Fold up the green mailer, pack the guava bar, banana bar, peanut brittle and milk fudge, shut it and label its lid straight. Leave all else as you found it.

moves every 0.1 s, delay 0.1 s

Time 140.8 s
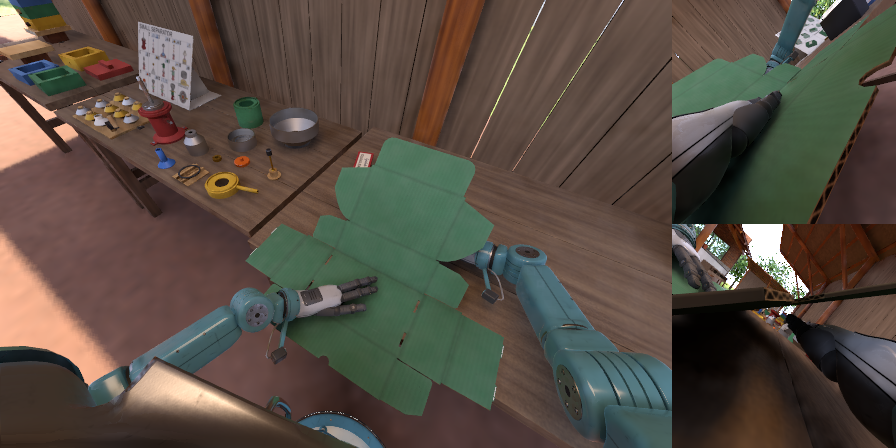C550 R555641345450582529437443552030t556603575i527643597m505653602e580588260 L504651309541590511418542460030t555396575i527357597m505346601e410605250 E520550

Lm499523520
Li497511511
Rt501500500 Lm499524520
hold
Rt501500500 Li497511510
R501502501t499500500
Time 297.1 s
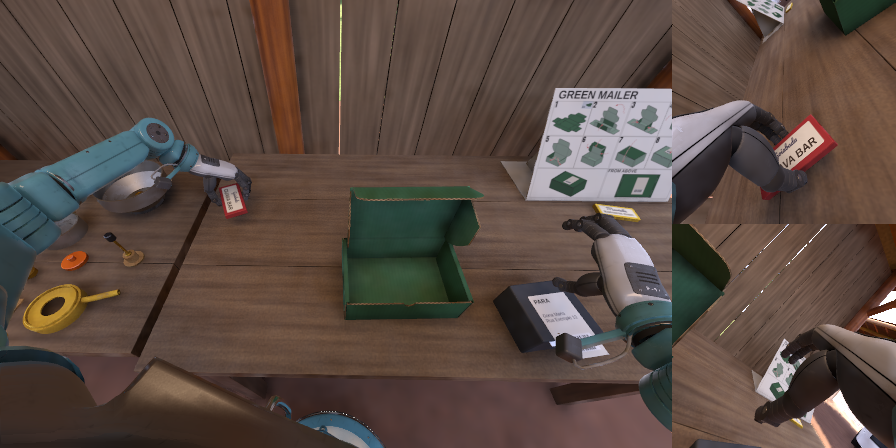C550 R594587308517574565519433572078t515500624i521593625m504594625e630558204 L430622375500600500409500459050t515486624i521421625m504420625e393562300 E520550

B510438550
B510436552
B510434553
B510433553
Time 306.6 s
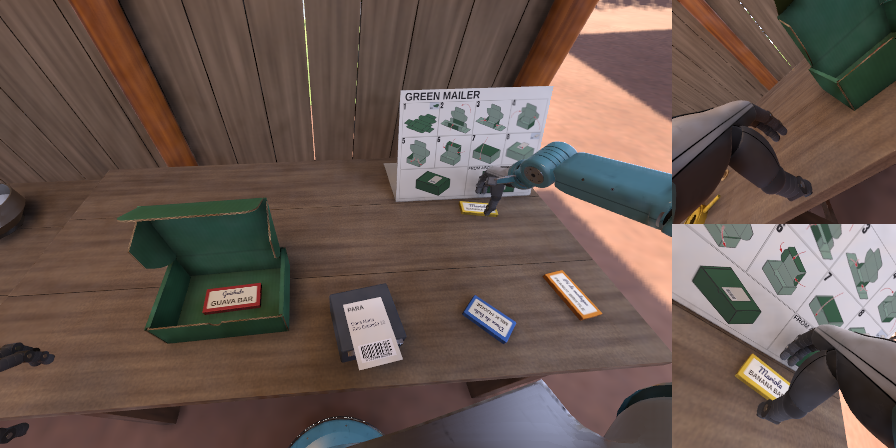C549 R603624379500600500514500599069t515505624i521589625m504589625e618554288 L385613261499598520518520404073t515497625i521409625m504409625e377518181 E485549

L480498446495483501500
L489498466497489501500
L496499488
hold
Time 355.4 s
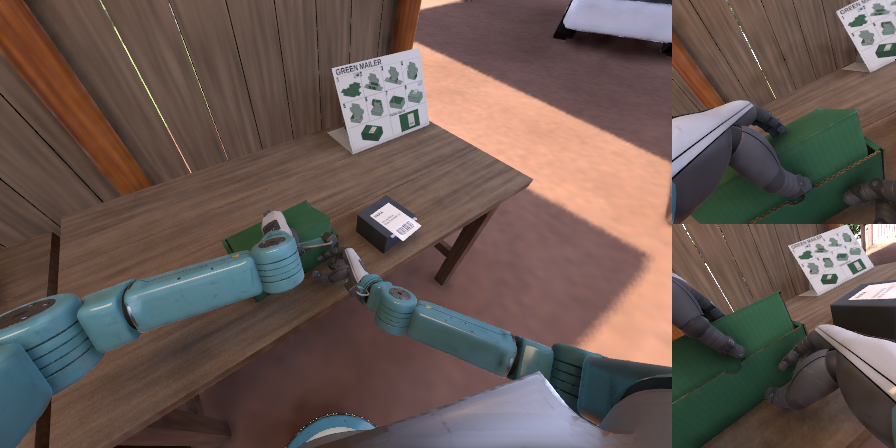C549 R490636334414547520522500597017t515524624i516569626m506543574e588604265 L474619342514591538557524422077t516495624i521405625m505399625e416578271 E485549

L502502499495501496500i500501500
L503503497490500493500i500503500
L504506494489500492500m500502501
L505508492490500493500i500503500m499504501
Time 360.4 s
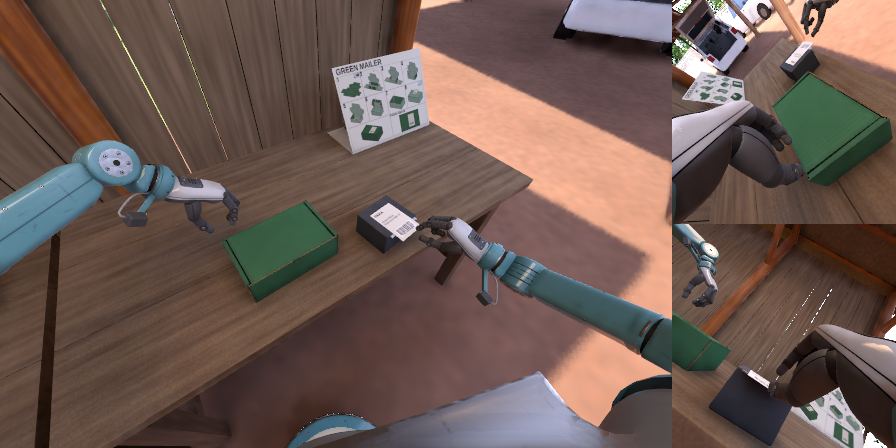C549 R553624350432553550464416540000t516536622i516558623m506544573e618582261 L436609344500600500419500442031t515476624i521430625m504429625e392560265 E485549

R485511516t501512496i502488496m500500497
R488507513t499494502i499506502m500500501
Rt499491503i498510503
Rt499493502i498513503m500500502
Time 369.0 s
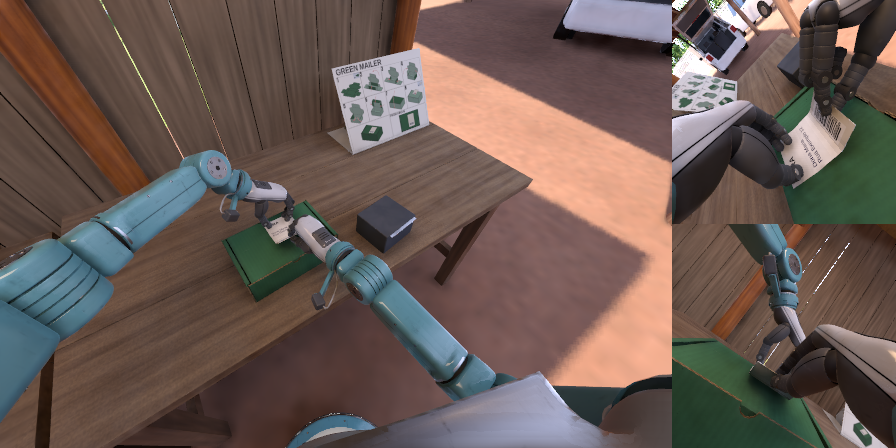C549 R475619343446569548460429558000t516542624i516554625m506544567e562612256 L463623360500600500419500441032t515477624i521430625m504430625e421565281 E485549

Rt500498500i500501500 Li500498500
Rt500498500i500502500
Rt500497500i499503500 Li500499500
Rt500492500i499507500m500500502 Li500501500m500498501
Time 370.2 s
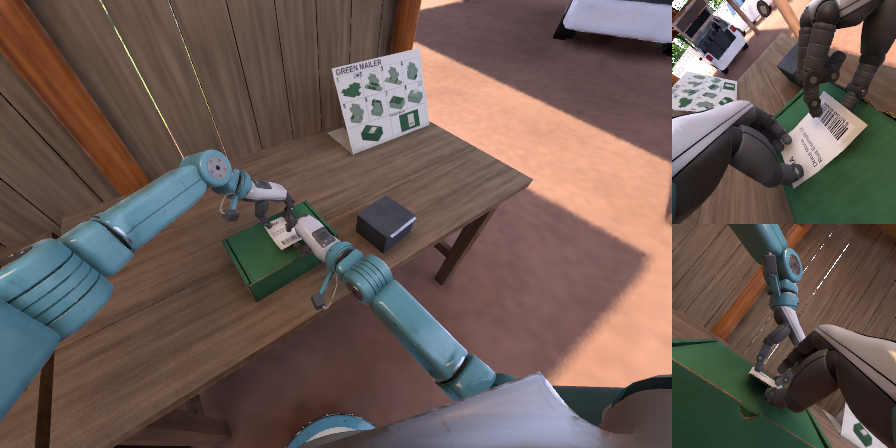C549 R475618343446569548460429558016t515523624i515565625m507544571e562612256 L463623360500600500419500441032t515477624i521430625m504430625e421565281 E485549

Rm500500502
hold
Rm500500502 Lt500498500
hold
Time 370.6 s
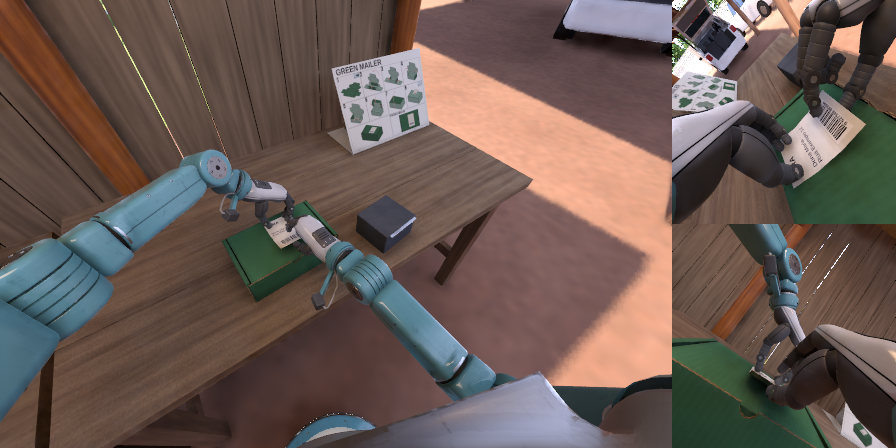C549 R475618343446569548460429558012t516528624i515565625m507544573e562612256 L463623360500600500419500441032t515477624i521430625m504430625e421565281 E485549

hold
Lm500496502
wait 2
R506499493
R514497487
R526491498
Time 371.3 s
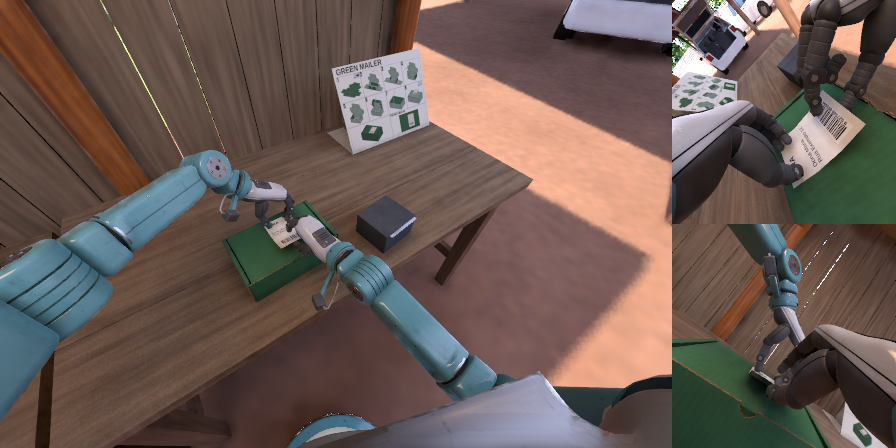C549 R476618342446569548460429558012t515528624i515565625m507544574e563612255 L463623360500600500419500441032t515477624i521430625m504430625e421565281 E485549

R534485515
R538484525
R538486529 L500510498
R537488531 L503510493
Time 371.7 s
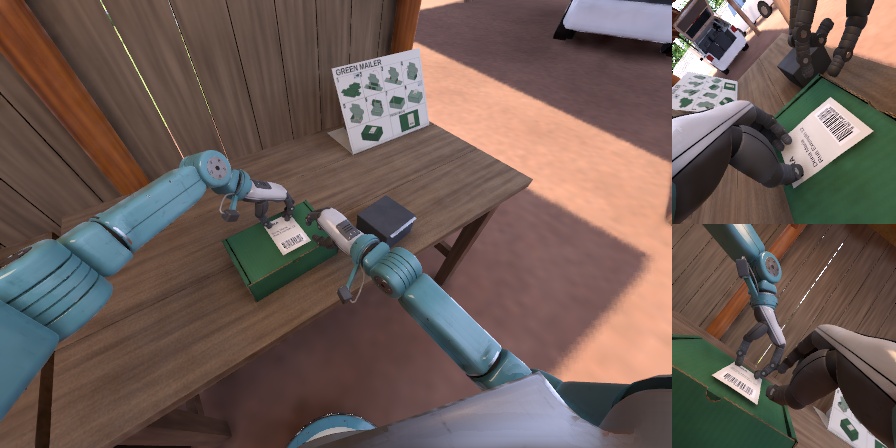C549 R489613345447569548460429558012t515528624i515565625m507544574e576610259 L463623360500600500419500441032t515477624i521430625m504430625e420565281 E485549

R537489532 L507510487
R537489532 L510510484
R534490530 L511510483t504499500m500496501
R522494519 L511510482t505500501e490504494
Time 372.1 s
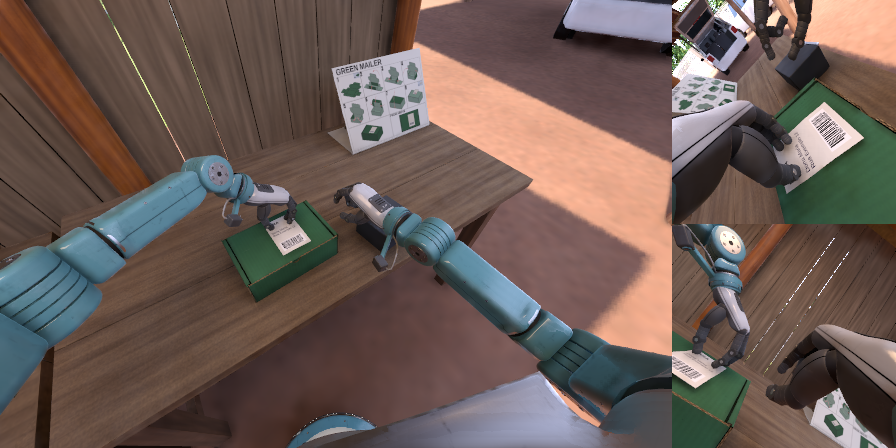C549 R503608356446569548460429558012t515528624i515565625m507544574e591601271 L465623357500600501419501441031t512476624i521430625m504429626e417566279 E485549

L511510482m500497501
L511510482t507502501m500499501
L510509482t507502501
L510509482t507503501m500500501
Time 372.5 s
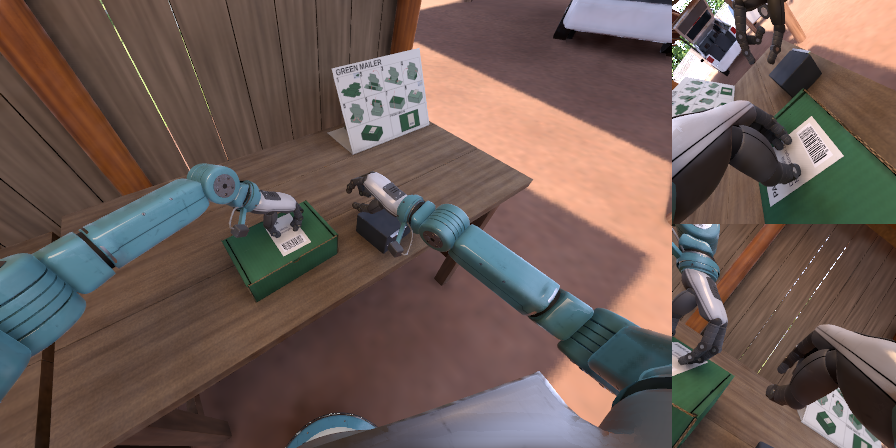C549 R511606362446570548460429558012t515528624i515565625m507544574e596596275 L470623351500600501419501441031t513474624i521430625m504427626e413566277 E485549

L510509483
L510509483m501500500
L509506483t504503500m501500500
L504491486m501500500
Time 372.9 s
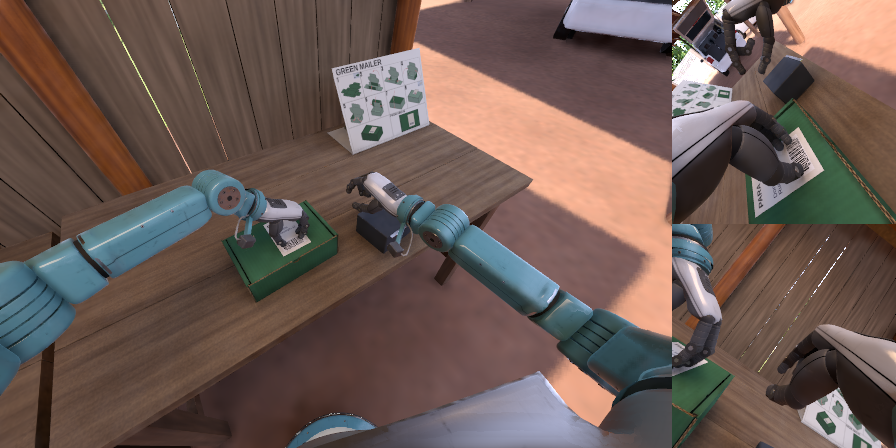C549 R511606362446569548460429558012t515528624i515565625m507544574e596597274 L473623346500600501419501441031t516476625i521430625m504428626e410568275 E485549

L496475490
L483468489t498500500m500501500
R500500500 L473476481t496499499
L467482478e466488480
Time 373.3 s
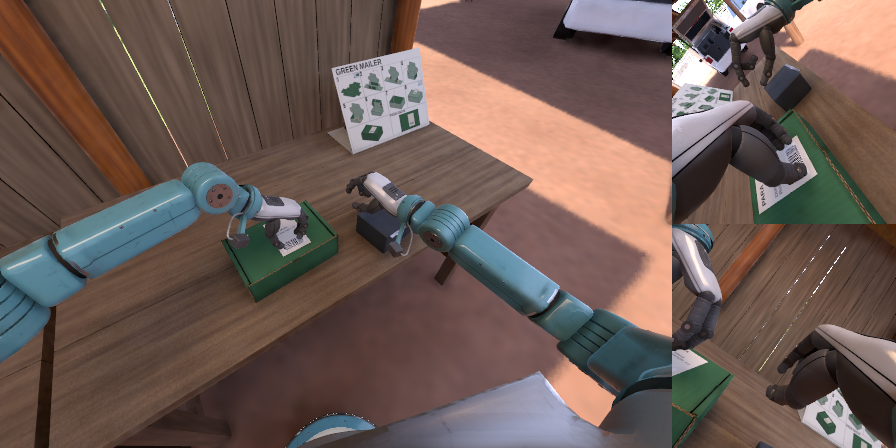C549 R511606362446569548460429558012t515528624i515565625m507544574e596597274 L472616339500600500419500441034t519478625i521430625m505428626e404565273 E485549

L465484477t498499500
L465485477
L468486478
L480492486
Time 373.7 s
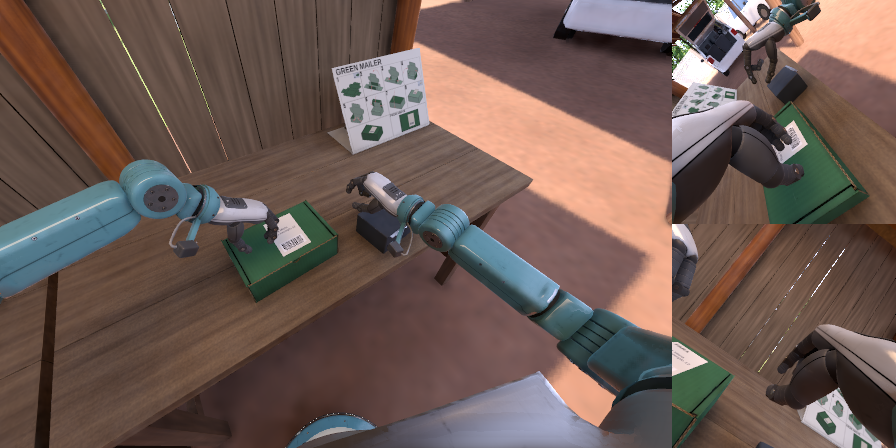C549 R511606362446569548460429558012t515528624i515565625m507544574e596596274 L459609331500600501419501441032t516477624i521430625m505429626e390560263 E485549

hold
hold
hold
hold
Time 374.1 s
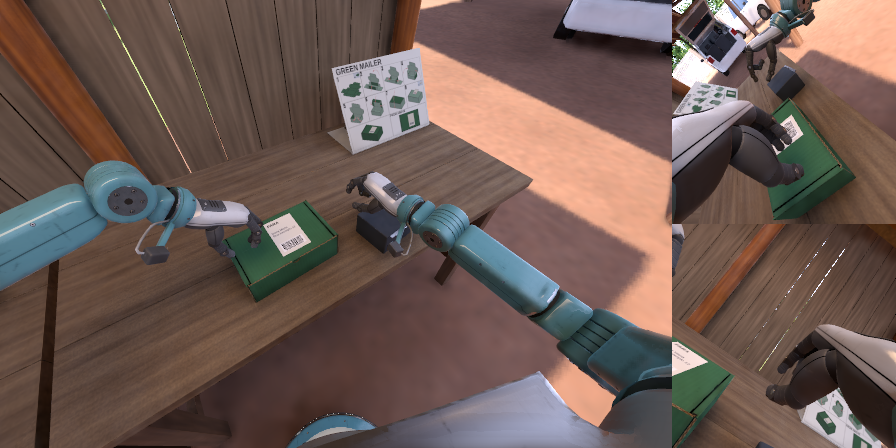C549 R511606362446570548460429558012t515528624i515565625m507544574e596596274 L453606326500600500419500441032t516477625i521430625m505429626e386559258 E485549

hold
hold
R500500499
hold
hold
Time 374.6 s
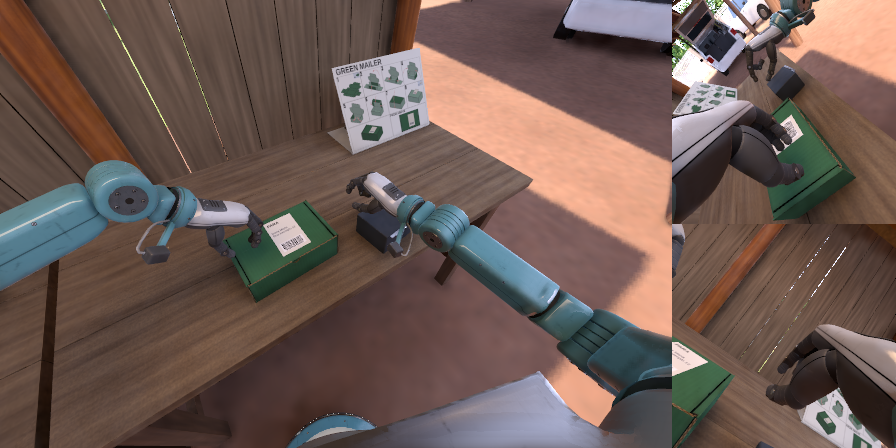C549 R511606362446570548460429558012t515528624i515565625m507544574e596597274 L453606326500600500419500441032t516477625i521430625m505429626e386559259 E485549

hold
R511498496t500494500i500506500 L495498487t500505500i500494500m500495500
R523496493t500489500i500512500 L490496474t500511500i500489500m500489500
R528494491t500484500i500516500 L487494467t500516500i500484500m500485500
R528494491 L487494468
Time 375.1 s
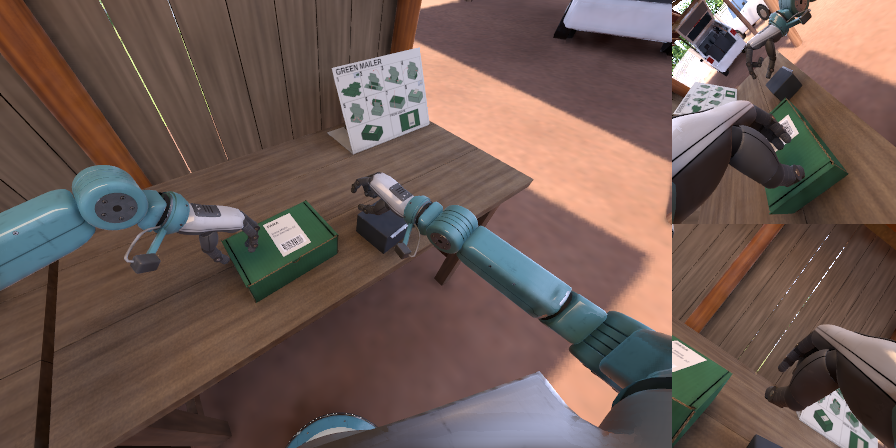C549 R515605361446569548460429558019t515523624i515571626m507544575e601594272 L451605321500600500419500441041t515481625i521425625m504425626e383558254 E485549

R528494492t500493500 L486495469i500494500
R528494492 L487495469
R528494492 L487494468
R526495492 L488494470
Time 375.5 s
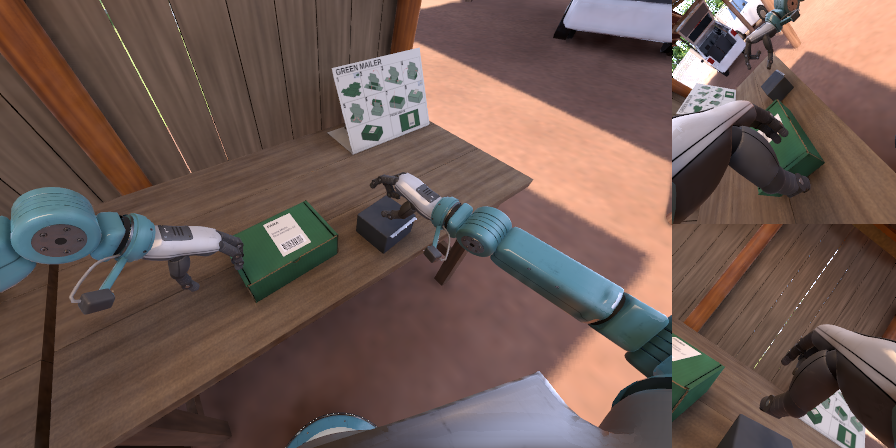C549 R527602357447570548460429558037t515511624i515582625m507544575e612586268 L445603307500600500419501441064t515493625i521414625m504414626e375556242 E485549

R516497495 L492497482
L498499494
hold
hold
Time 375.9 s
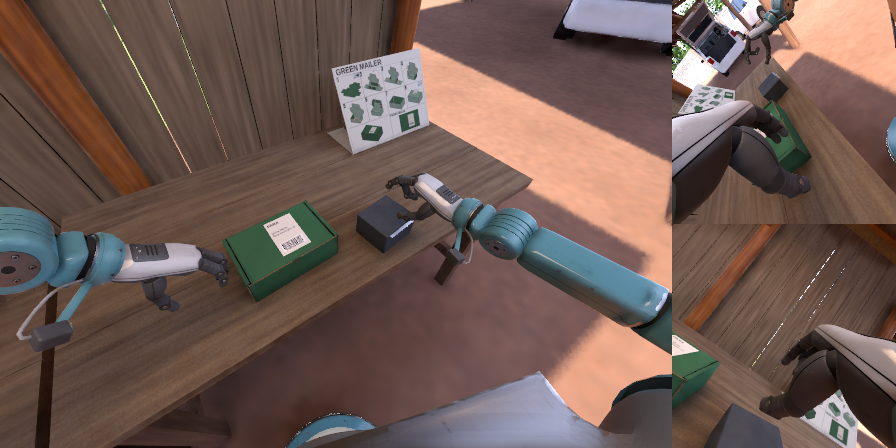C549 R534601355446569548460429558037t515511624i515582625m507544575e618580265 L442601299500600500419501441065t515494625i521414625m504414626e372554234 E485549

L500500500
hold
hold
hold
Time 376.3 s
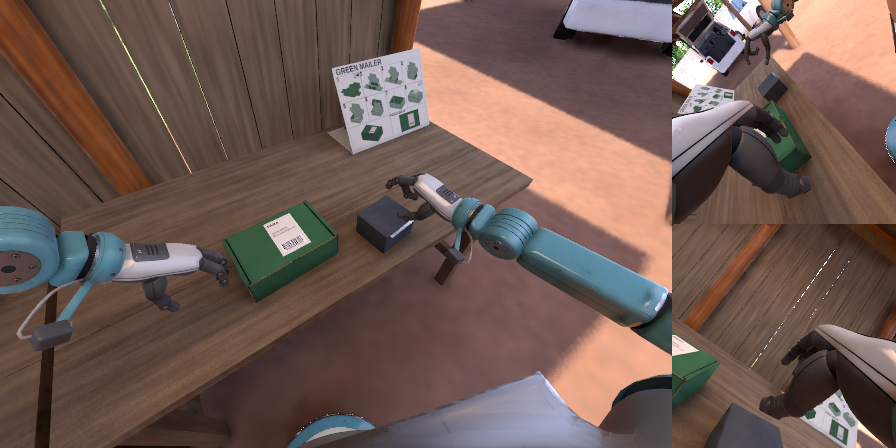C549 R534601355446569548460429558037t515511624i515582625m507544575e618580265 L442601299500600500419500441065t515494625i521414625m504414626e372554234 E485549

hold
hold
hold
hold
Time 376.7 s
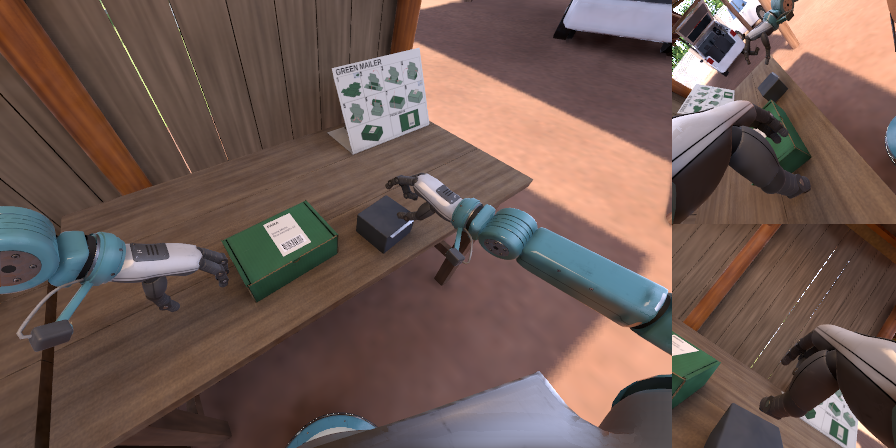C549 R534601355447570548460429558037t515511624i515582625m507544575e618580265 L442601299500600500419500441065t515494625i521414625m504414626e372554234 E485549

hold
hold
hold
hold
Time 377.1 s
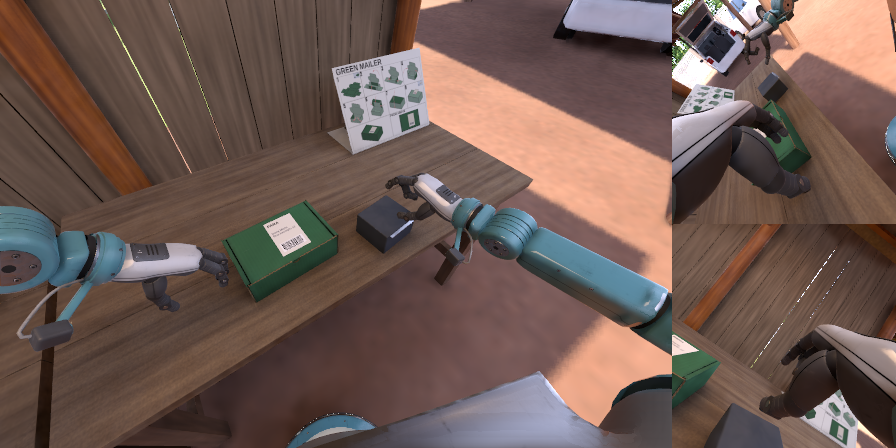C549 R534601355447570548460429558037t515511624i515582625m507544575e618580265 L442601299500600500419500441065t515494625i521414625m504414626e372554234 E485549

done
